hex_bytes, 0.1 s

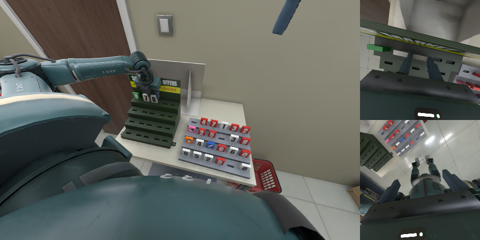R 158 20 126, 0 100 0, 80 0 -60, 110. L -142 379 531, 4 94 34, 97 5 -23, 39. Base. Head 37 47. Camera 559, 0 73 68, 100 0 0

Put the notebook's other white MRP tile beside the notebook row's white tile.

8008008008008008000008078007E68008008008C3800800800800800
